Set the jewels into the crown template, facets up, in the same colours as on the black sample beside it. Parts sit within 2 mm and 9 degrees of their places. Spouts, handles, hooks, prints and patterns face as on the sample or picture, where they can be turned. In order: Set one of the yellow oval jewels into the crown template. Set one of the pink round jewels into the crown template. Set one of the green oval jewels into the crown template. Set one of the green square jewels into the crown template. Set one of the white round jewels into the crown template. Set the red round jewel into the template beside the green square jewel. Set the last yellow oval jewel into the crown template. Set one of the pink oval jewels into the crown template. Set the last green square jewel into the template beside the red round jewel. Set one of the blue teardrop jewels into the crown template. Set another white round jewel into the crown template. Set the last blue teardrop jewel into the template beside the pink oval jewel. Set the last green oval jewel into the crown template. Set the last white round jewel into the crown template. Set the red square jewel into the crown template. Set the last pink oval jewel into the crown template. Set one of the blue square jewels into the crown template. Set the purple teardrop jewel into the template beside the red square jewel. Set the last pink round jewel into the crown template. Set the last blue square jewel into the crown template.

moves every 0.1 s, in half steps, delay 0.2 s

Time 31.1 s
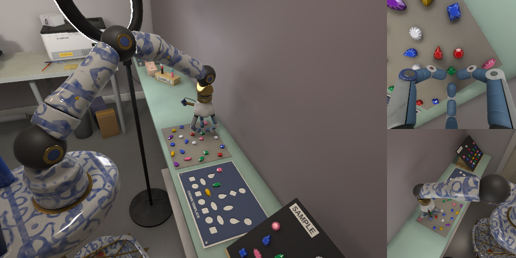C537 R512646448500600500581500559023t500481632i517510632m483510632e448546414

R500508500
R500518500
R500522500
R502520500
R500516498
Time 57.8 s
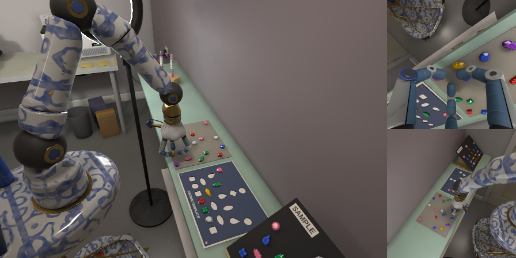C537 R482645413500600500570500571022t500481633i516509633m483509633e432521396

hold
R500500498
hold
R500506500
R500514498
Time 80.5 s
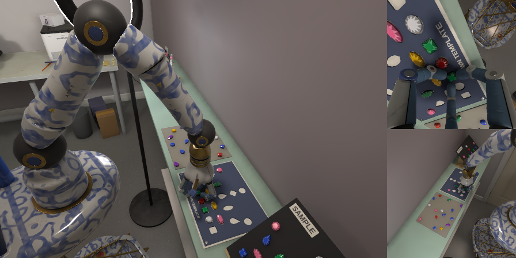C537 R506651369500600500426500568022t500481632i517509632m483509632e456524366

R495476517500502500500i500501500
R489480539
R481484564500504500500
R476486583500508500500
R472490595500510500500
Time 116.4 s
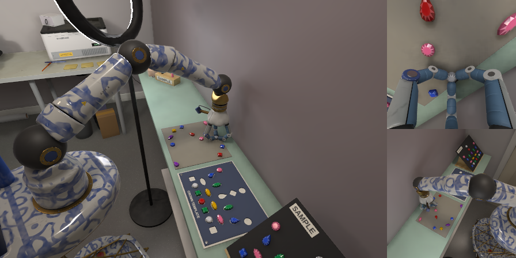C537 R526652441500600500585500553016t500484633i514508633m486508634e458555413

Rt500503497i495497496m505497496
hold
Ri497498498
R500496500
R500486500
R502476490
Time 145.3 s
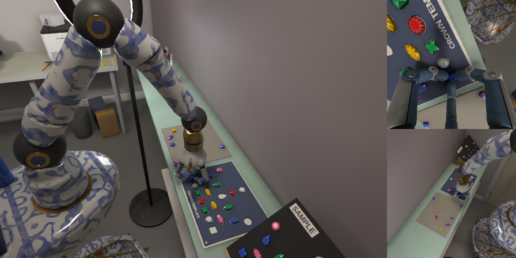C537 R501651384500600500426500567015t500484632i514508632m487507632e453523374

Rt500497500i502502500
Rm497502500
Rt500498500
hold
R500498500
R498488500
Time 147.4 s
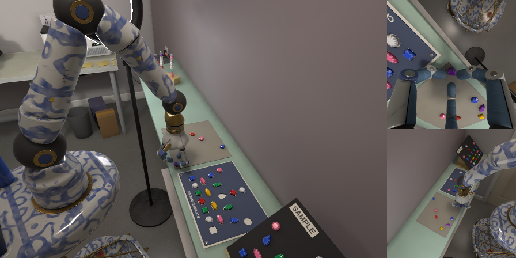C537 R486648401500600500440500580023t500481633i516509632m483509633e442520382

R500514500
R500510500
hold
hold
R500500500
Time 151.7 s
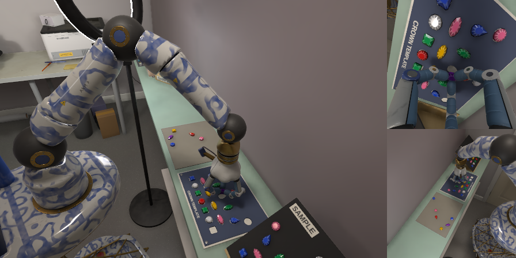C537 R525645366501600500595499532013t500485632i512507632m488507633e462534383

R500520500
R500516500
R500512500
R500508500
R500506500
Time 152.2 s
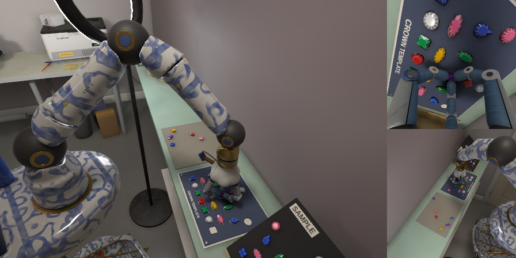C537 R525650366500600500595500531013t500485632i512507632m488507633e464536384

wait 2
Rt500501500i498499499m502498499
Rt500501500i499500500m501500500
Rt500499500i501501500m499501500
Rt500498500i502501500m498501500
Rt500497500i503501500m497502500
Rt500497500i503502500m497502500
Ri503502500m497502500
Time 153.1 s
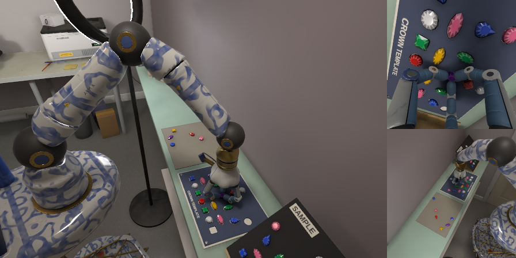C537 R525651366501600500595500531015t500483632i513507632m487507632e465537384

hold
R500494500t500499500m499500500
R500482500
R498476510m499500500
R495478528500498500500
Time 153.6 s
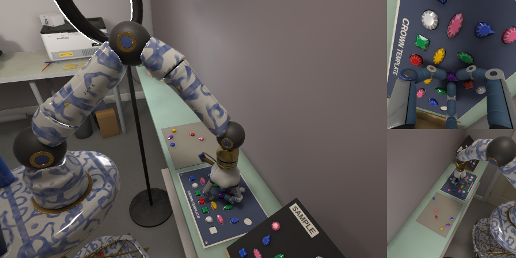C537 R525650366500600500595500531022t500481632i517509632m484509632e464536384

R489482551500494502500e479492529
R485486573500492502500
R482490590500490500500
R481492600500490500500
R478494606500490500500
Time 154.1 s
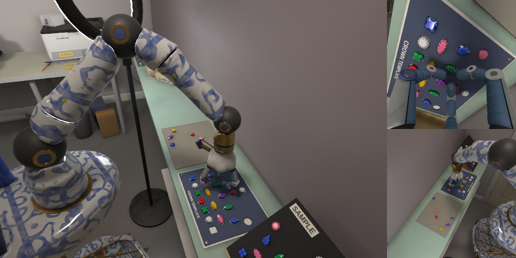C537 R522645381500600500593500536023t500481632i517509632m483509632e458534391

R477496608500488500500
R479498608500488500500
R479498608502490500500
R477502608502490500500e474516542
R477502608500488500500
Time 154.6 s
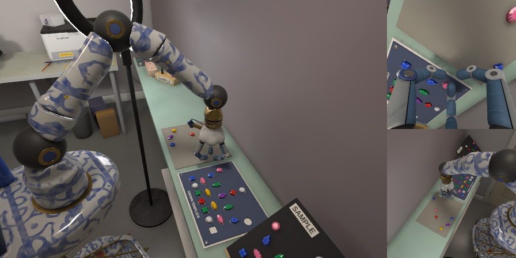C537 R516644410500600500589500545023t500480632i517509632m483509632e450535401

R480504604500488500500
R482506592502490500500
R485506575502494500500
R491506551500496498500
R495504532
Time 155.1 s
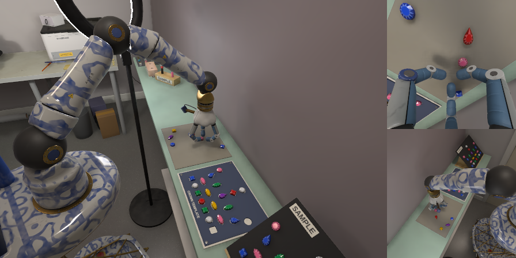C537 R511645435500600500585501553023t500480632i517509632m483509632e446540411

R498502512502498500500
hold
hold
hold
R500510500
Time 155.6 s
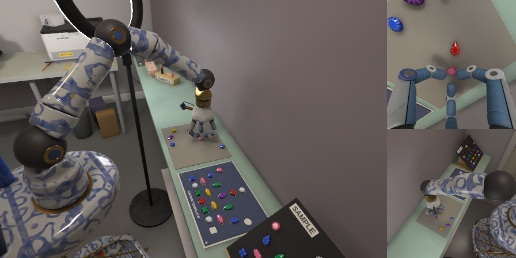C537 R510646439500600500584500554023t500480632i517509632m483509632e446542413

R500520500
R500522498
R500520498
R500516500
R500510500
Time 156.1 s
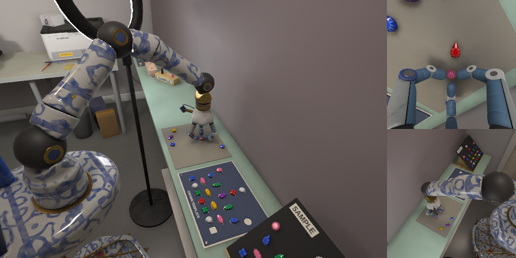C537 R510650439500600500584500554023t500480632i517509632m483509632e447544413

hold
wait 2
Rt500505501i496498501m504498501
hold
Rt500505500i496498500m504498500
Rt500500499i499500499m501500499
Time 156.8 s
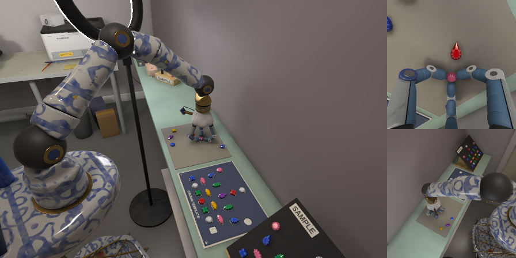C537 R510652439500600500584500554019t500483633i515509633m484508633e447544414

Rt500502498i496498497m504498497
Ri495497496m505497496
Rt500503498
Ri496498498m504498498
R500496500
R500486500
R502478490i496497498
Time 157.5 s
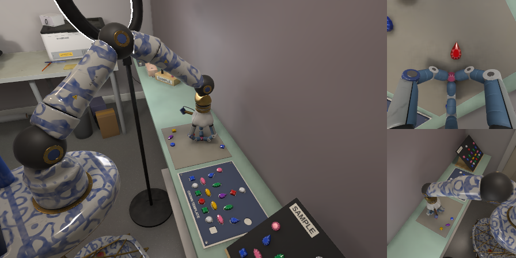C537 R510651439500600500584500554015t500485632i513508632m487507632e447544414

R509474473
R517478448
R525482427
R530486410e518482469
R534490398
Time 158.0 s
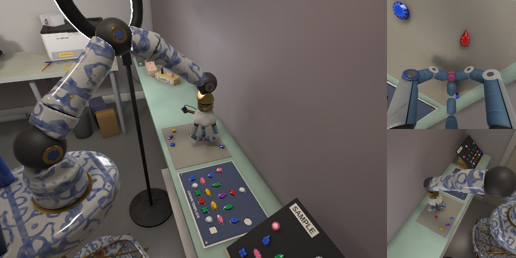C537 R513646429500600500584500554014t500485632i513508632m487507632e448539408

R534492394
R537494393
R535496392
R534498394
R536498395
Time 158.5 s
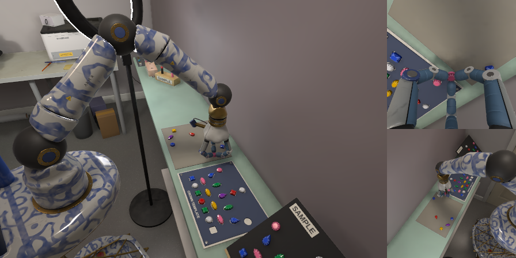C537 R523644401500600500584500554014t500485632i513508632m487507632e455536397

R536500395
R537500393500498500500e536512457
R534500394
R534500394
R534502394
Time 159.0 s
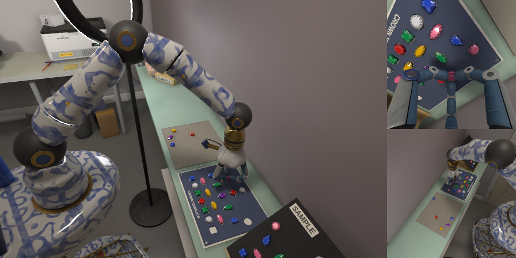C537 R533644373500600501584500555014t500485632i513508632m487507632e465538385

R534502398m503497498
R530502408
R525502427
R517504448
R511502469
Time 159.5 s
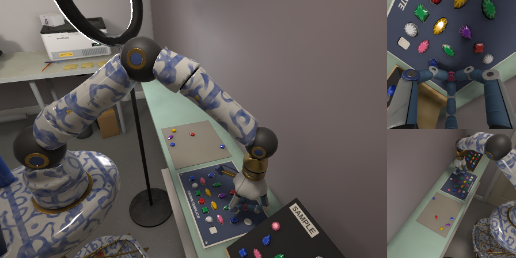C537 R541644348500600501584500555014t500484632i513508632m487507632e474543371

hold
hold
hold
Ri497496497
R500502500
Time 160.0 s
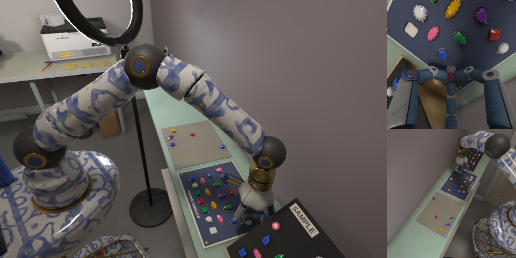C537 R542645344500600500584500555014t500484632i513507632m487507632e475544369

R500510500500498500500
R500518500
R498522500
R498520500
R500516500
R500512500
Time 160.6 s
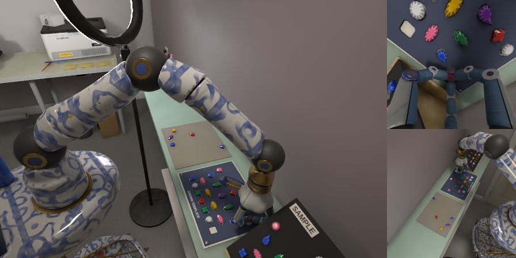C537 R542649344500600500583500555014t500484632i514506632m486507632e476546369

R500508500
R500504500
R500502500
hold
Ri496499497m503497498
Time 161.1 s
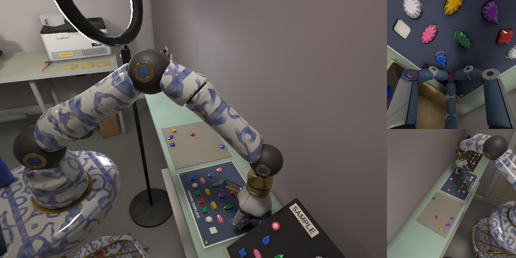C537 R542651344500600500583500555015t500484632i514506632m486507632e477547369

hold
Rt500502499i497499499m502498499
Rt500501500i499499500m501500500
Rt500499500i501499500m500501500
Rt500498500i502500500m499501500
Rt500497500i502501500m498502500
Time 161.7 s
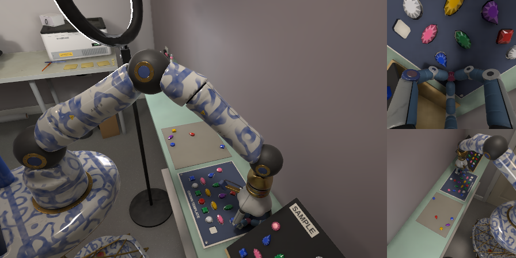C537 R542651344500600500583500555015t500484632i514506632m486506632e477547369

Rt500497500i503502500m497502500
Ri502501500
hold
R500498500
R500488500
R499478504i500501500
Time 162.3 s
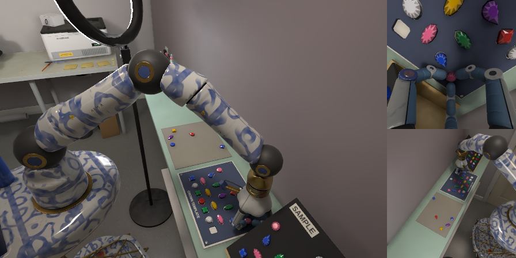C537 R542651344500600500583500555022t500481632i517507632m483508632e477547369

R499476518500498500500m500501500
R496482538i500502500
R491486561500496500500e483488540
R488488581500494500500
R488490595500494500500
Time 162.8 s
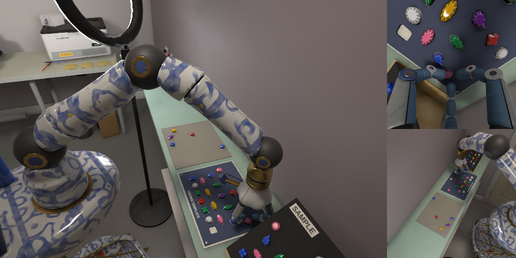C537 R542647350500600500583500556022t500480632i517509632m483509632e474544373

R486492603500494500500
R486494605500494502500
R486496605500494502500
R488498605500492500500
R486500605500492500500
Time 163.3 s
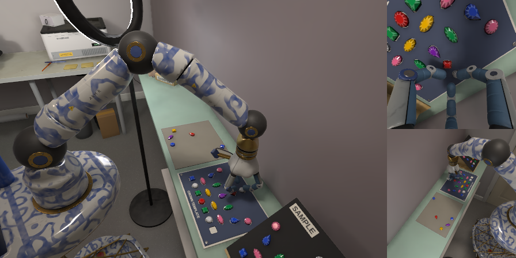C537 R538644376500600500579500561023t500480632i517509632m483509632e467541386

R486500605500494500500
R486502605500494500500
R486502605502494500500
R486504603502494500500e484520546
R488506595500494500500
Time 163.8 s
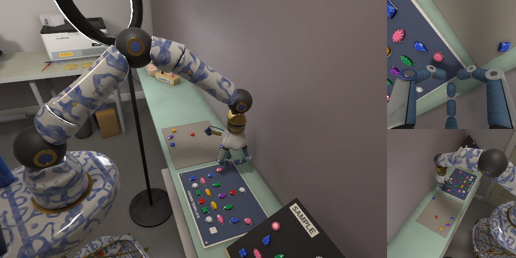C537 R534644404500600499575500566023t500480632i517509632m483509632e463544398

R490506583500494500500
R491506561
R493504539502498500500
R497502520
R501500506
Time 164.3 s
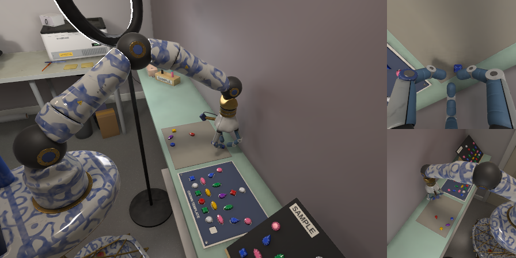C537 R531646425499600500573501569023t500480632i517509632m483509632e460549406

R502500500
hold
R500502498
R500508500
R500518500
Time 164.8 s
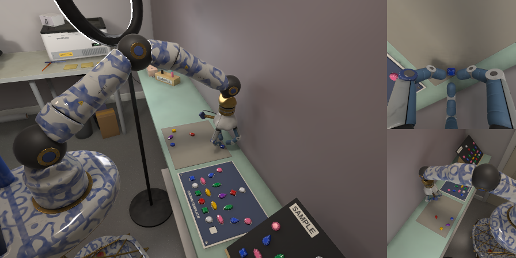C537 R531646427499600500572500569023t500480632i517509632m483509632e460549406

R500522500
R500520498
R500514498
R500510500
hold
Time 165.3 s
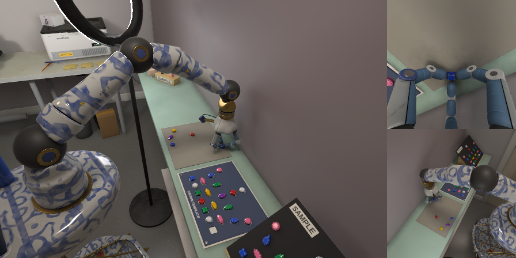C537 R531651427499600500572500569023t500480632i517509632m483509632e462552407

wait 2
Rt500505500i496498500m504498500
hold
Rt500504500i496498500m504498500
Rt500499500i499500500m501500500
Rt500501499i497498498m503498498
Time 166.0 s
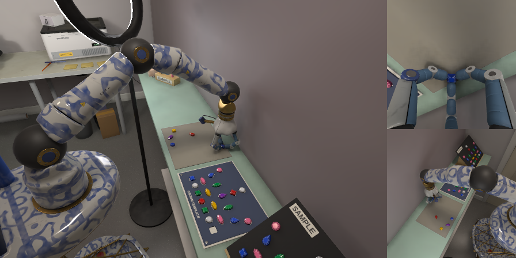C537 R531652427500600500572500569017t500484632i514508633m485508633e462552407

Rt500502498i496497497m504498497
Rt500503498i495497497m505498497
Rt500503499
R500496500
R500486500
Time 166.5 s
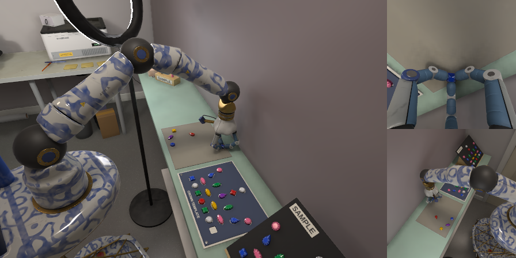C537 R531651427500600500572500569016t500484632i514508632m486507632e462552407

R498478489500498498500
R495474473500496498500
R490476452500492500500
R489480431500486502500
R486486416500482502500
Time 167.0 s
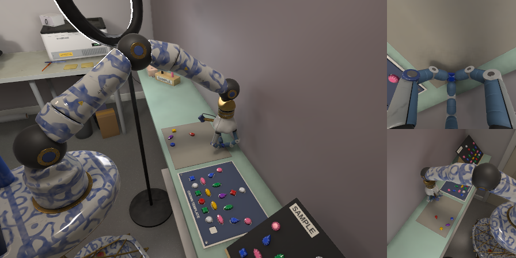C537 R530647423500600500571499571015t500484632i514508632m486508632e460546404

R484490406500482500500
R482492402500482500500
R483494398498480502500
R483496400498480502500e497474457
R482496402500482500500e497476457
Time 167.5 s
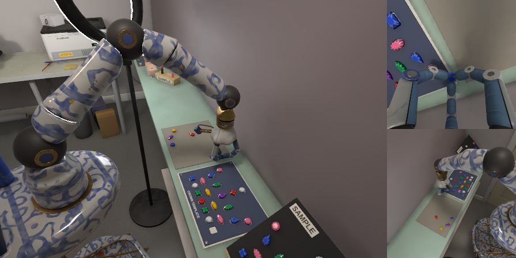C537 R526644397500600500557500582015t500484632i514508632m486508632e459535391

R483498400500482500500
R483500398500480502500
R483500400500480502500
R482500402500480500500
R480500401498480500500
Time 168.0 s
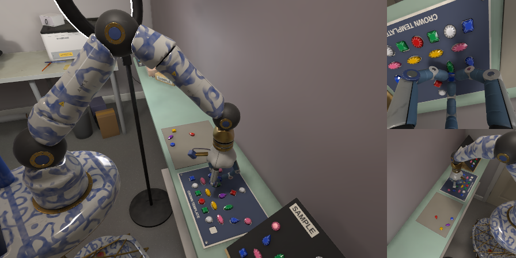C537 R522644372500600501543499590015t500484632i514508632m486508632e459530378

R483500400498482502500
R484502406500482502500
R484504414500484500500
R488502431500486500500m503498498
R492502452498490500500
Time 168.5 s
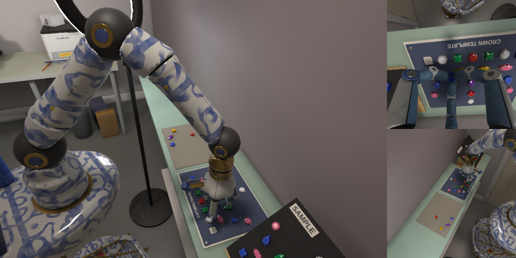C537 R518644346500600501526499597015t500484632i514508632m486508632e460527364

R497502471
R498500487
R500500498500500500500
hold
hold
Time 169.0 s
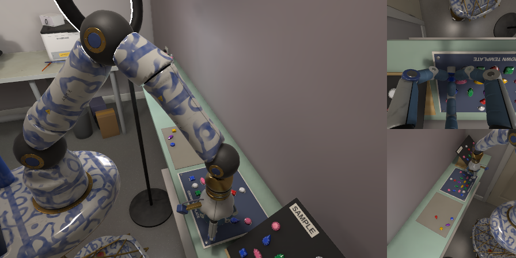C537 R516645337500600500521500598015t500484632i514508632m486508632e460527360

R500508500500494500500
R500518500500488500500
R500522500500490500500
R500522500500492500500
R500516500
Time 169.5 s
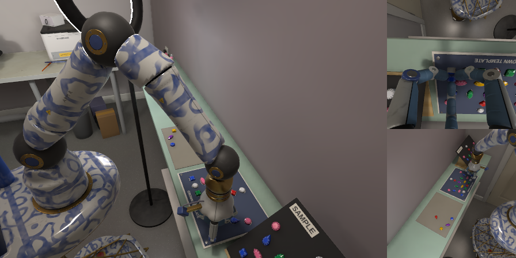C537 R516647337500600500515500599015t500484632i514508632m486508632e462529360

R500512500e507506505
R498508500
hold
R500502500
hold
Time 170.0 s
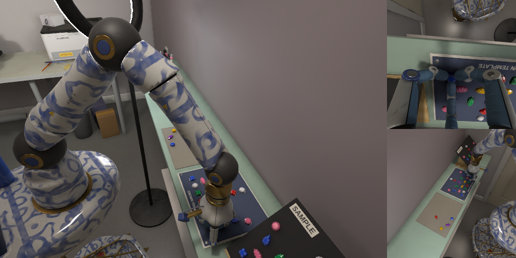C537 R516651337500600500513500599015t500484632i514508632m486507632e464530360

hold
Rt500501499i498499498m501499499
Rt500501500i499500500m501500500
Rt500499500i501500500m499501500
Rt500498500i502501500m498501500
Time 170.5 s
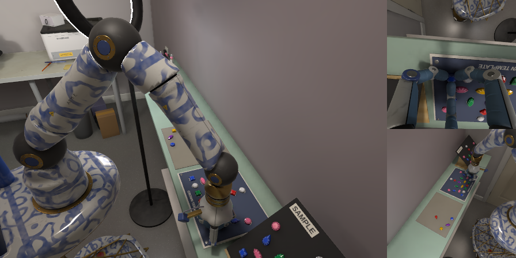C537 R516651337500600500513500599015t500484632i514508632m486507632e464530360

Rt500497500i503501500m497501500
Rt500497500m498501500
Ri501501500
hold
R500494500
R500482500m500501500
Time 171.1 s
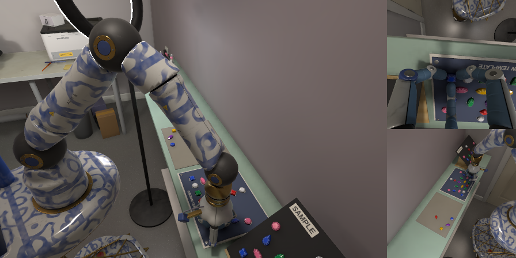C537 R516651337500600500513500599022t500481632i516509632m484509632e464530360

R493466503
R483450507
R472436511
R459426515
R448422519
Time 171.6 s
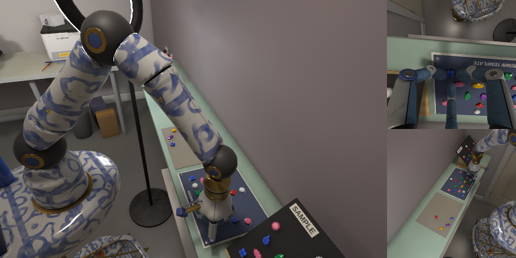C537 R514643338500600500513500599022t500481632i516509632m484510632e456524361

R441422522
R443430523
R446442519
R457458515
R470474511
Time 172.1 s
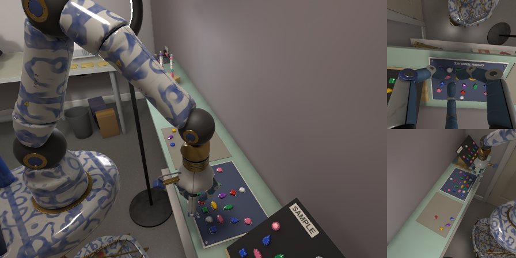C537 R500623343501600500513500599022t500481632i516509632m484510632e434512361

R483488507
hold
hold
hold
hold
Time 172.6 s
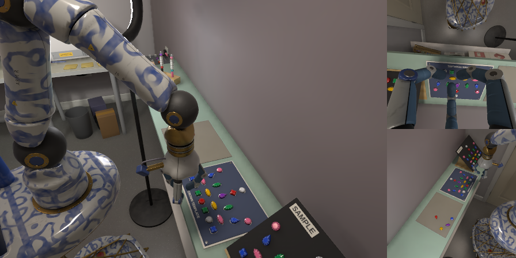C537 R494618345500600500513500599022t500481632i516509632m484510632e428510360

hold
hold
hold
hold
hold
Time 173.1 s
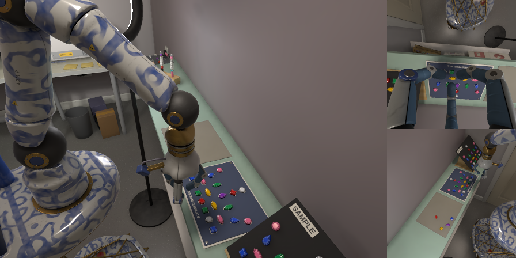C537 R494618345500600500513500599022t500481632i516509632m484510632e428510360

hold
hold
hold
hold
hold
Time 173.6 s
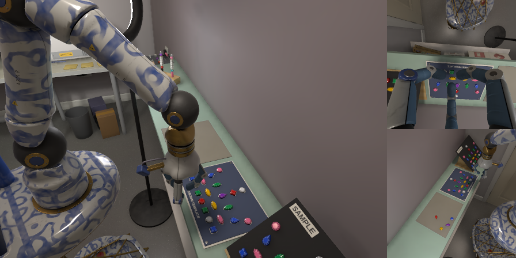C537 R494618345500600500513500599022t500481632i516509632m484510632e428510360

done
